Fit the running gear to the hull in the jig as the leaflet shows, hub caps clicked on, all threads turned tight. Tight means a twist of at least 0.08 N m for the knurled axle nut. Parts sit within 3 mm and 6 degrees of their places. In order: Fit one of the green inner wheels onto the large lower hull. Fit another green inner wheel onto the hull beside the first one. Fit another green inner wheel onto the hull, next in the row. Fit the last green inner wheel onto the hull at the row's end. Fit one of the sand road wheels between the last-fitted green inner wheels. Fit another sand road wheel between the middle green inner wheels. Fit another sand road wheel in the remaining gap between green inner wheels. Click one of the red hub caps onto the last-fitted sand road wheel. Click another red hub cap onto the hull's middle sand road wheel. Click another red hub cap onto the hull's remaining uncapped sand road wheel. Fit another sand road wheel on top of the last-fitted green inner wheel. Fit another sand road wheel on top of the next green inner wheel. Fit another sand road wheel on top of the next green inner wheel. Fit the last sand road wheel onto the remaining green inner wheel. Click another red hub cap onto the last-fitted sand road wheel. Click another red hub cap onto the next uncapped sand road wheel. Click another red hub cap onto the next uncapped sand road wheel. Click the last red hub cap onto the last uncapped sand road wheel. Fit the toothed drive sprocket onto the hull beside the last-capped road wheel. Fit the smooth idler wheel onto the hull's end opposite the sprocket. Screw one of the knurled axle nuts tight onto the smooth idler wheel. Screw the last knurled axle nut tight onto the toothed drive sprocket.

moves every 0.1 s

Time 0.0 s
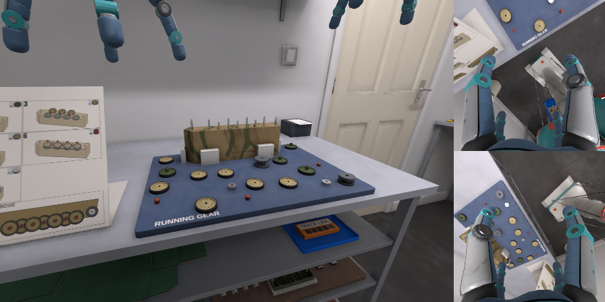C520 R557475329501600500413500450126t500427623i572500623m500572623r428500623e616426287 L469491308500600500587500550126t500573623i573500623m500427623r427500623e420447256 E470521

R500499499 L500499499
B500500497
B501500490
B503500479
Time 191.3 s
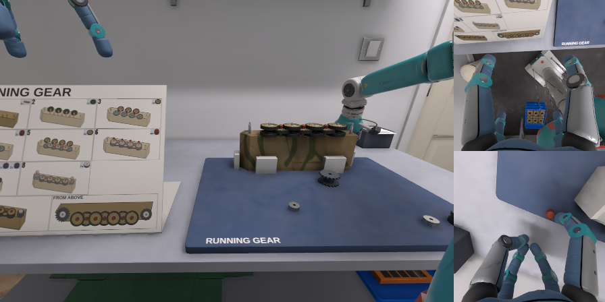C520 R608558414512596525409500542007t500490623i559500624m500510623r490500623e605488331 L451492300500600500574500567126t500573623i573500623m500427623r427500623e414448239 E457521

R500499501
R500499503
R501499502501500499500
R502498500
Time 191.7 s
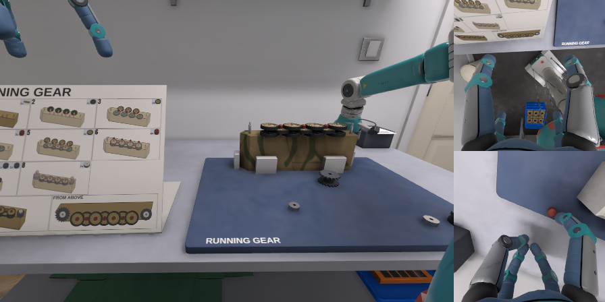C520 R608558415512596525409500542007t500490623i559500624m500510623r490500623e604488332 L451492300500600500574500567126t500573623i573500623m500427623r427500623e414448239 E457521

R505498499
R507498498
R507499498
R505498499
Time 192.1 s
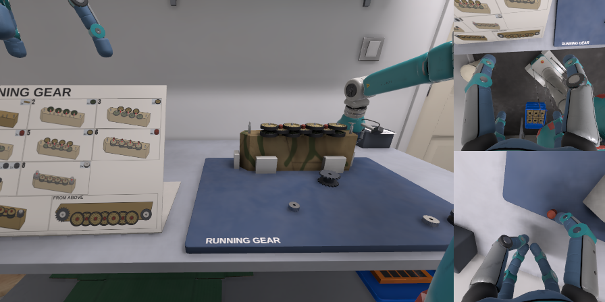C521 R608560415512596526409500541007t500490623i559500624m500510623r490500623e604490331 L451494298500600500573500568126t500573623i573500623m500427623r427500623e415450236 E457521

R502497499
R499494500
R498487500
R499483500
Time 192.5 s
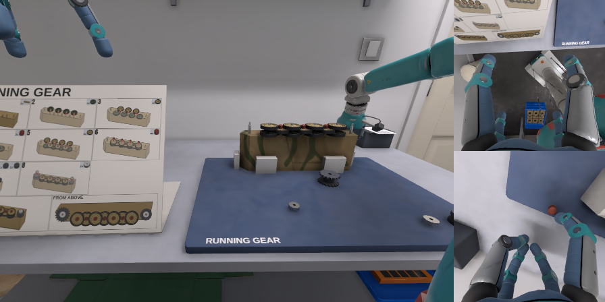C520 R610555415512596526409500542007t500490623i559500624m500510623r490500623e605486331 L451492300500600500574500567126t500573623i573500623m500427623r427500623e414448239 E457521

R500488499
R500495499
hold
hold
Rt500497499i493500501m500503500r497500500
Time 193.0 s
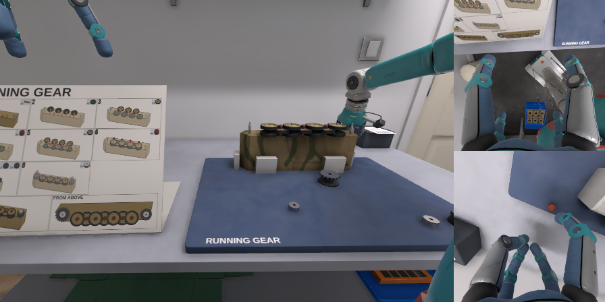C521 R608555415512596526409500541007t500490623i559500624m500510623r490500623e605486330 L451494297500600500573500568126t500573623i573500623m500427623r427500623e415450236 E457521

hold
Rt500497499i493500501
Rt500495500i493500501m500503500r497500500
Rt500495501i493500501m500503500r497500500
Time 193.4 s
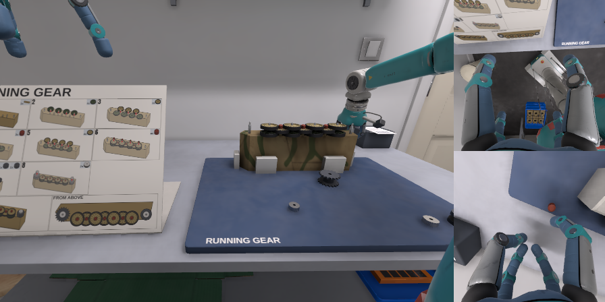C521 R608555415512596526409500541016t500485622i550500625m500514623r487500623e605486330 L451494298500600500573500568126t500573623i573500623m500427623r427500623e415450236 E457521

Rt500494501i493500500
Ri493500500m500503500r497500500
Ri493500500m500503500r497500500
Ri493500500m500503500
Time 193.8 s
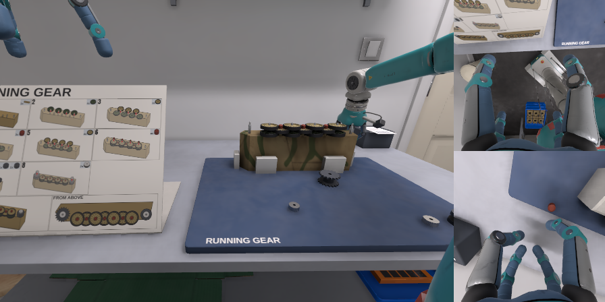C521 R608555415512596526409500541024t500480623i542500625m500517623r483500623e605486330 L451494298500600500573500568126t500573623i573500623m500427623r427500623e415450236 E457521

Ri494500500m500503500r497500500
Ri494500500r497500500
Ri494500500
R500498499499499500500t500501500i492500498r499500500
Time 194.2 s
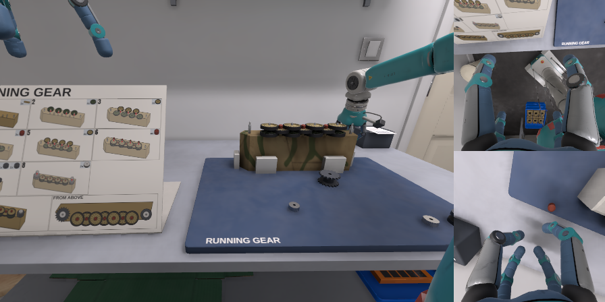C521 R608555415512596526409500541026t500480623i536500625m500519623r481500623e605486330 L451494298500600500573500568126t500573623i573500623m500427623r427500623e415450236 E457521

R500498496497494500500i485500498
R499499493494488500500t500503499i492500498m500496499r504500499
R499499488492483499500t500506497i490500496m500491496r509500496
R497499485490479499500t500499500i494500500m500501500r499500500
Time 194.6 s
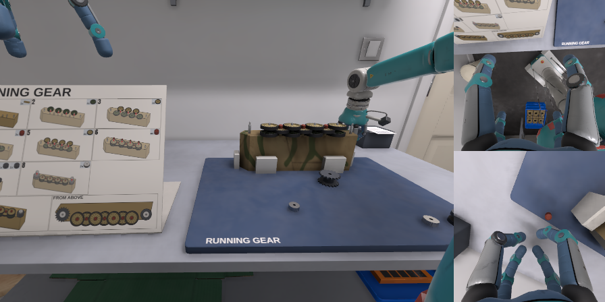C521 R607555411508598518402504521017t500484622i523500622m500514621r486500621e605486330 L451494298500600500573500568126t500573623i573500623m500427623r427500623e415450236 E457521

R497501484489477500500t500498501i497500501m500503501r497500501
R497504484490477501500i498500502
R498507486490477502500i498500500
R499508489491478502500
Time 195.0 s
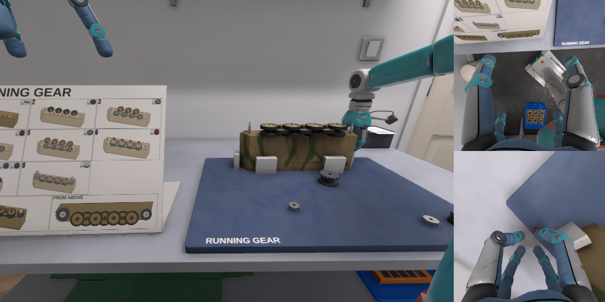C521 R606557404502600504401503485024t500481623i520500623m500519623r481500623e604487331 L451494297500600500573500568126t500573623i573500623m500427623r427500623e415450236 E457521

R499506493493484502500
R500504495496490502500
R500503497
R501503498500499500500
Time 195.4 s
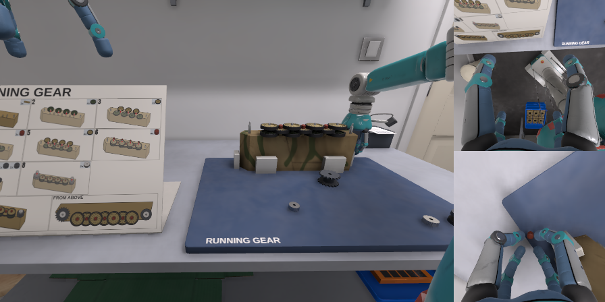C521 R606559402500600500404500473024t500481623i520500623m500519623r481500623e602490332 L451494298500600500573500568126t500573623i573500623m500427623r427500623e415450236 E457521

hold
R500500500
hold
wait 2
R501500499
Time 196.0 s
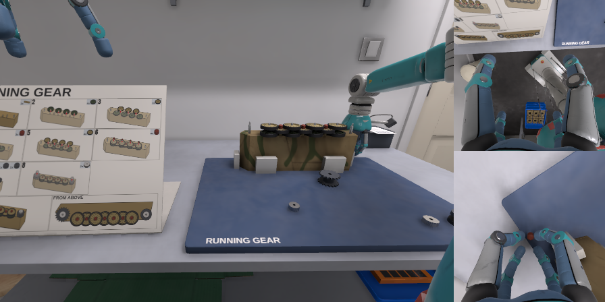C521 R606560402500600500404500473024t500481623i520500623m500519623r481500623e602490332 L451494298500600500573500568126t500573623i573500623m500427623r427500623e415450236 E457521

R501502499
R500504499
R500504499
R500503499
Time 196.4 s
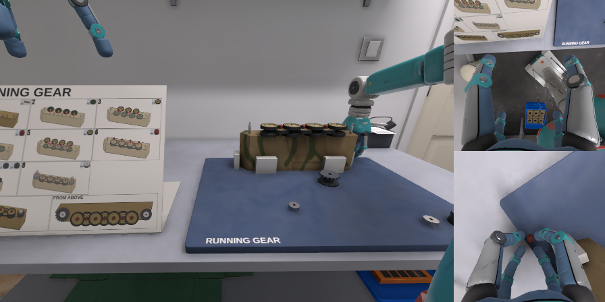C521 R606562402500600500404500473024t500481623i520500623m500519623r481500623e602491332 L451494298500600500573500568126t500573623i573500623m500427623r427500623e415450236 E457521

R501503499
R501503499
R500503499
R500504499
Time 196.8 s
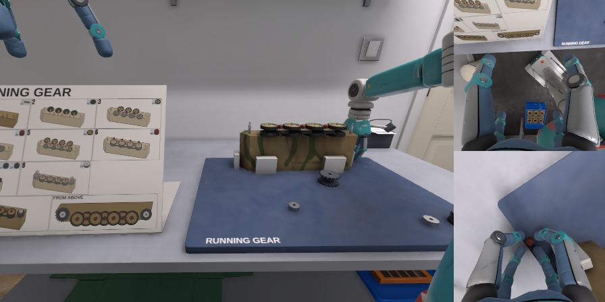C521 R606564402500600500404500473024t500481623i520500623m500519623r481500623e601492332 L451494298500600500573500568126t500573623i573500623m500427623r427500623e415450236 E457521

R500503499
R500501499
R500499500
hold
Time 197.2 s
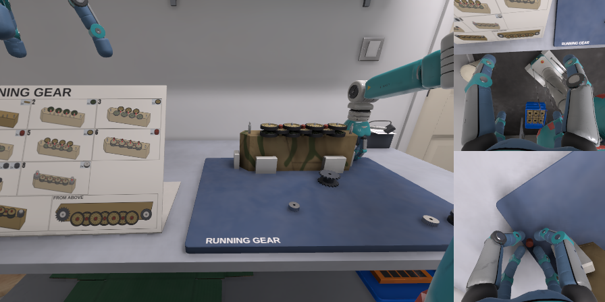C521 R606565402500600500404500473024t500481623i519500623m500519623r481500623e601493332 L451494298500600500573500568126t500573623i573500623m500427623r427500623e415450236 E457521

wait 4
R501499499t500505500i496500500m500496500r505500500
hold
R500498499t500505500i495500500m500496500r505500500
Rt500505500i495500500m500496500r505500500
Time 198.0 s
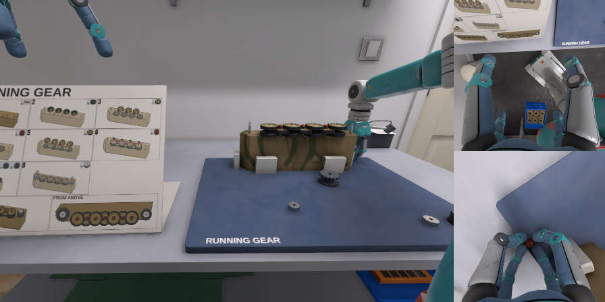C521 R606565402500600500404500473016t500486623i516500623m500515623r485500624e601493332 L451494298500600500573500568126t500573623i573500623m500427623r427500623e415450236 E457521

Rt500505500i495500500m500496500r500500499
Rt500505500i495500500m500495500r499500500
Rt500505500i495500500m500495500
Rt500500499i495500500m500500499
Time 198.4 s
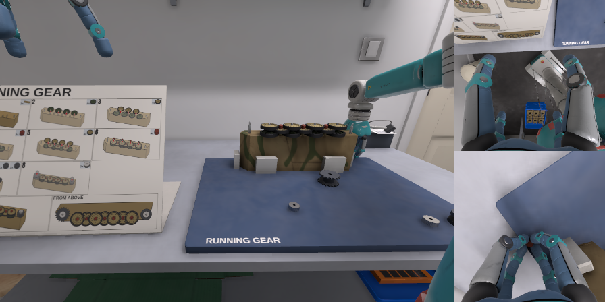C521 R606564402500600500404500473009t500490624i511500624m500513624r486500623e602493332 L451494298500600500573500568126t500573623i573500623m500427623r427500623e415450236 E457521

Rt500504497i496500497m500495497r504500498
Rt500508495i491500494m500489494r510500495
Ri491500494m500487494r511500495
hold
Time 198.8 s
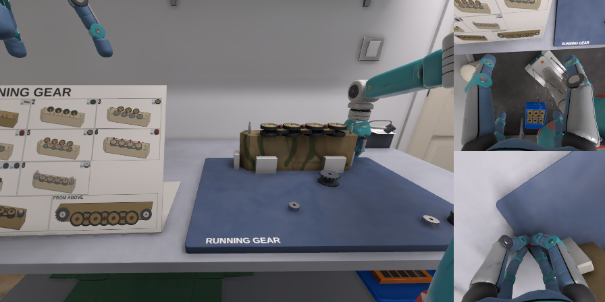C521 R606565402500600500404500473007t500492622i509500622m500512623r487500622e602493332 L451494298500600500573500568126t500573623i573500623m500427623r427500623e415450236 E457521

hold
Ri493500496
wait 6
Rm499487493
hold
hold
